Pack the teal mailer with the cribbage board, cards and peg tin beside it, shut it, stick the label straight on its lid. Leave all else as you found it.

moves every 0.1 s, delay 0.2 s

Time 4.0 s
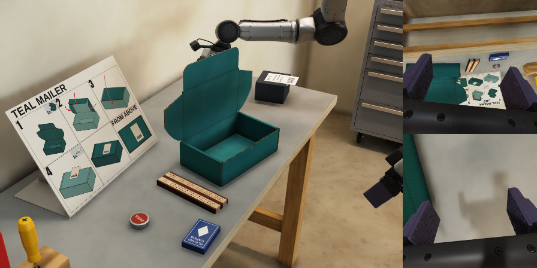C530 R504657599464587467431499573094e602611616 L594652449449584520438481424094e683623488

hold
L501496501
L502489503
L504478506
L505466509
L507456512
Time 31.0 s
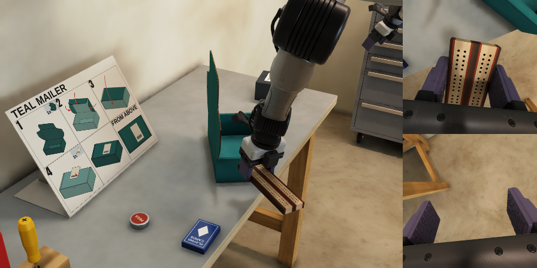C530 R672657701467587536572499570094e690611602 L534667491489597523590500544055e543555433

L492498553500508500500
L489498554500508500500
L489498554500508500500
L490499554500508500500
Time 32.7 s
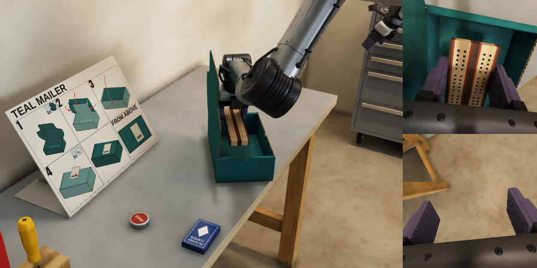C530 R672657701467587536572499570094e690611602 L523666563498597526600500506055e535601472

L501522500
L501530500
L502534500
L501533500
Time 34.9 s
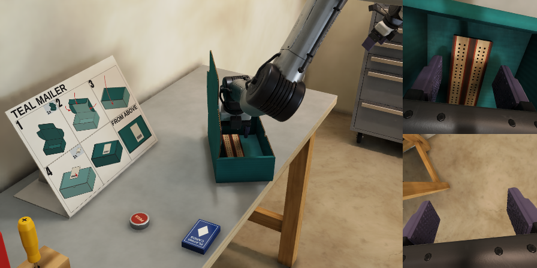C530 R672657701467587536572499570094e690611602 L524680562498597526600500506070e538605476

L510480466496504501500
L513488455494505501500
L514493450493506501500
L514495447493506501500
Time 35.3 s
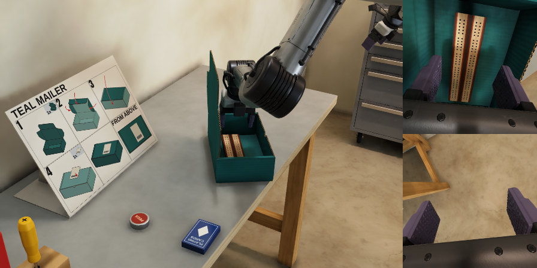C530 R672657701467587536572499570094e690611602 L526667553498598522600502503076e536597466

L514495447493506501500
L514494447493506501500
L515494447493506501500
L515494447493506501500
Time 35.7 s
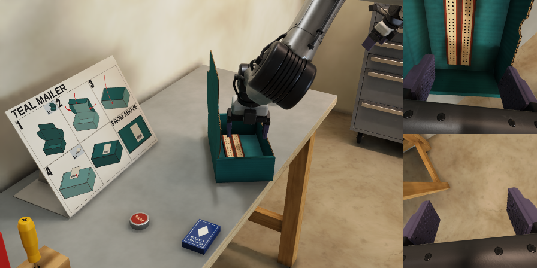C530 R672657701467587536572499570094e690611602 L532665531497599512600503494088e537584452

L515494447493505501500
L514494447493505501500
L512495448493506501500
L508496451493506501500
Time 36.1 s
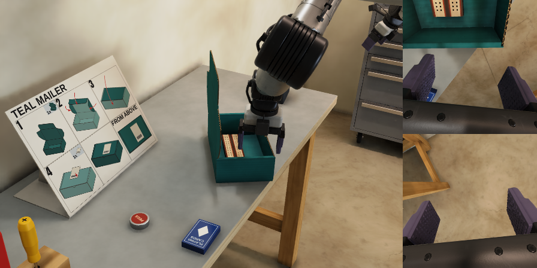C530 R672657701467587536572499570094e690611602 L539662508496600502599504485088e538568441

L502498454493506502500
L495501458493506502500
L487503462493506501500
L478505467493506501500
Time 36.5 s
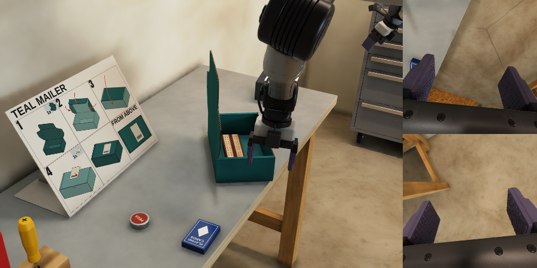C530 R672657701467587536572499570094e690611602 L542660487494600493597504476088e537554436

L471508471493505501500
L464511475493505502500
L458513479493506502500
L453514482493506501500
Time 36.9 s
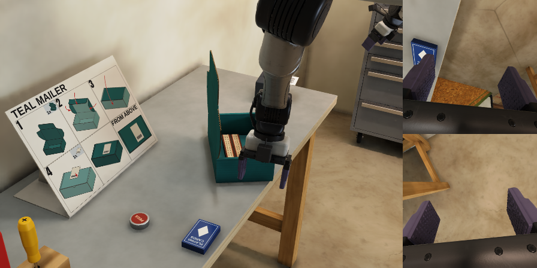C530 R672657701467587536572499570094e690611602 L535662474491598485595503468088e536548435

L451515483494505501500
L452516483494505502500
L457518484494505502500
L469524487496504501500
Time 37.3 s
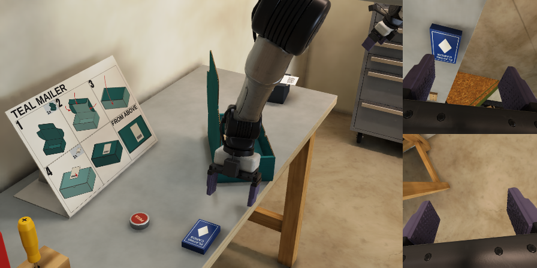C530 R672657701467587536572499570094e690611602 L517668465488596476592501460088e535553437

L482528491498502501500
L492526494
L498519496
L499509498
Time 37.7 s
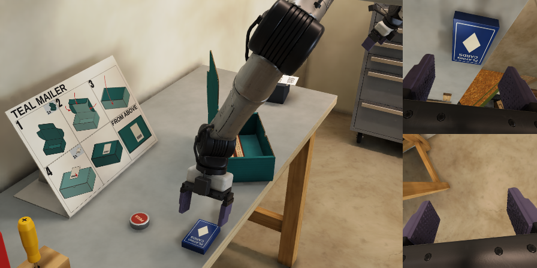C530 R672657701467587536572499570094e690611602 L501677458485594470589500454088e535564441

hold
L500500500
hold
L501501500
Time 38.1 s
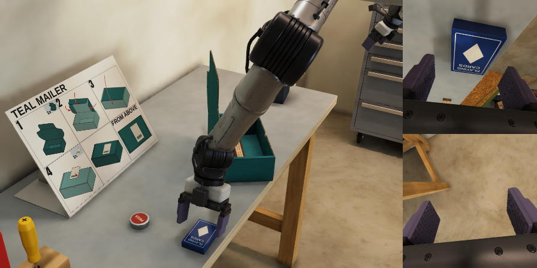C530 R672657701467587536572499570094e690611602 L499683457484594470589500454088e535569443

L500506500
L500511499
L500513499
L499512498
L499510498
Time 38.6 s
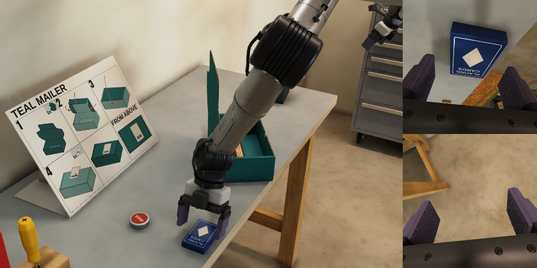C530 R672657701467587536572499570094e690611602 L499686457484594470589500454088e536571444

L499508498
hold
L500501500
hold
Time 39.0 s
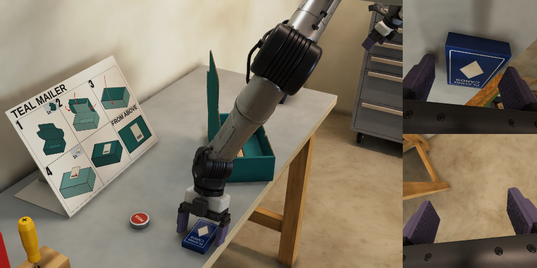C530 R672657701467587536572499570094e690611602 L499690456484594470589500454088e536575446

L500500500500500500460
L500500500500500500460
L500500500500500500460
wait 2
L500500500500500500460
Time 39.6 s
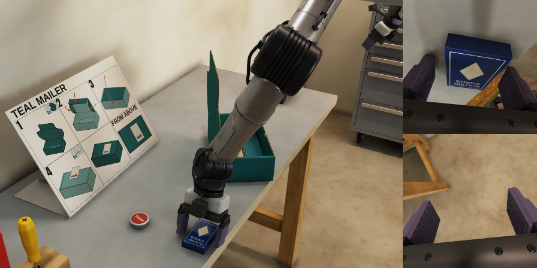C530 R672657701467587536572499570094e690611602 L499691456484594470589500454088e537575446

L500500500500500500460
L500500500500500500460
L500500500500500500490
L500500500500500500490
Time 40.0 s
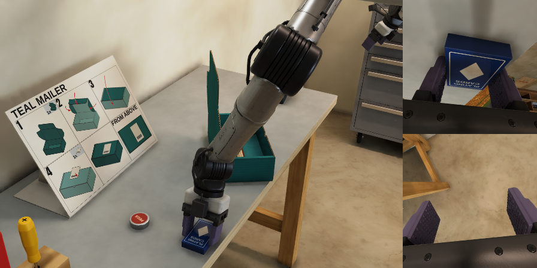C530 R672657701467587536572499570094e690611602 L499691456484594470589500454058e537575446

L500500500500500500490
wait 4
L500494500
L500485500
L499472500
L501462500
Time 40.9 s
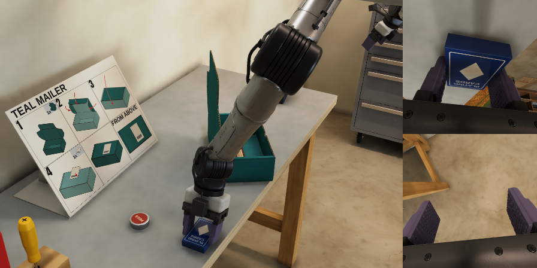C530 R672657701467587536572499570094e690611602 L499689456484594470589500454057e536574445

L507461503500499499500
L515466506500498499500
L525477513500496500500
L534486518500495500500
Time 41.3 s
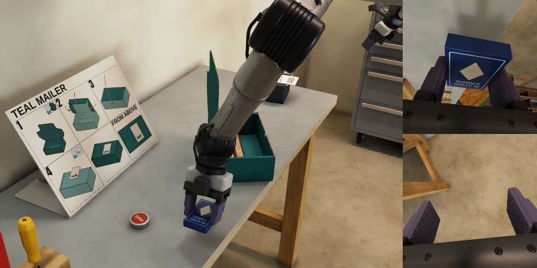C530 R672657701467587536572499570094e690611602 L501674457485594470589500455057e535561440

L542493523500494500500
L544496526500493499500
L540498530500493499500
L533498533500493500500
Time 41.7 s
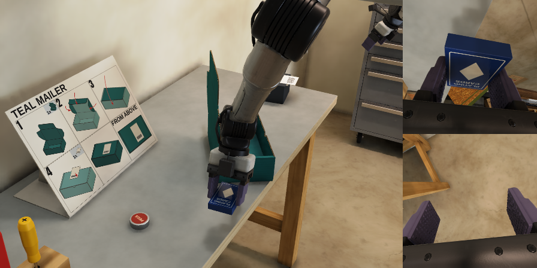C530 R672657701467587536572499570094e690611602 L516668465487594468593500462057e535555438

L524498537500493500500
L517498541500493500500
L508499546500493500500
L502499550500493500500e498535520
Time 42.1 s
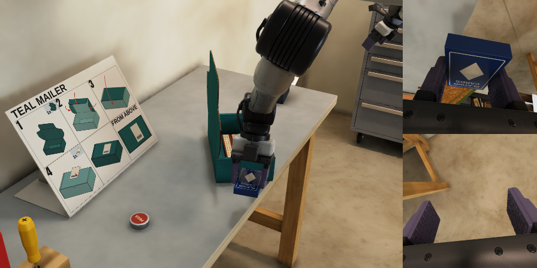C530 R672657701467587536572499570094e690611602 L528667478490594467596500471057e537562439

L497499552500493500500
L495499553500493500500
L495499552500493500500
L495499553500493500500
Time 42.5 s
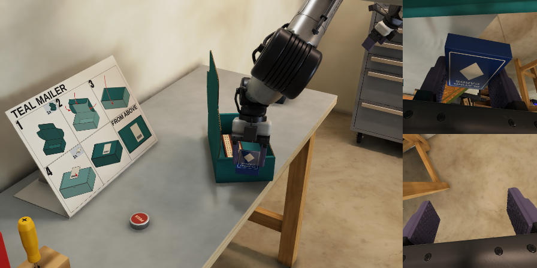C530 R672657701467587536572498570094e690611602 L530666501494594466598500483057e537577447

L494499553500493500500
L494499553500493500500
L495498553500494500500
L495498553500494500500
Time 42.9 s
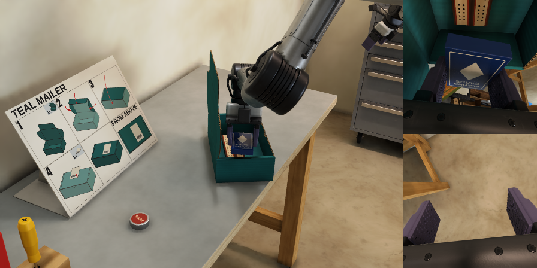C530 R672657701467587536572498570094e690611602 L528666521497594466600500492057e536593461

L495499551500493500500
L495499546501494500500
L497499535501496500500
L498499522500497500500
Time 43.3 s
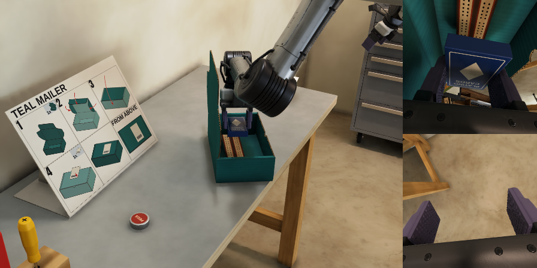C530 R672657701467587536572498570094e690611602 L525666546501594465600500503057e535604480

L499499509
hold
L500500499
hold
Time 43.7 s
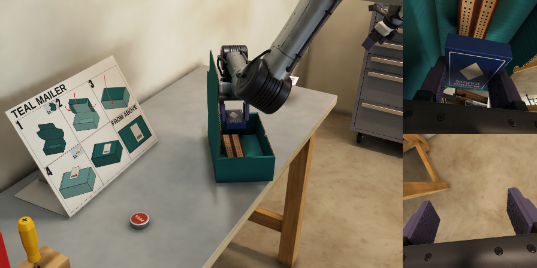C530 R672657701467587536572499570094e690611602 L525665554503594466600500507057e534608490

L500501500
L500504500
L500510500
L500519500
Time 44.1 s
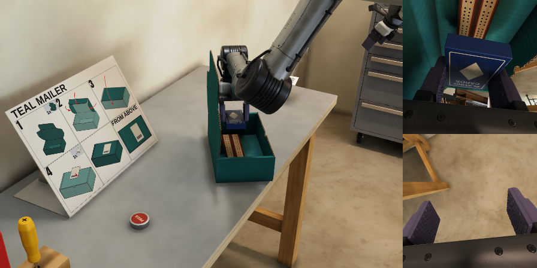C530 R672657701467587536572499570094e690611602 L524666554502594466600500507057e534608490

L500525501
L500529501
L500529500
L500525500
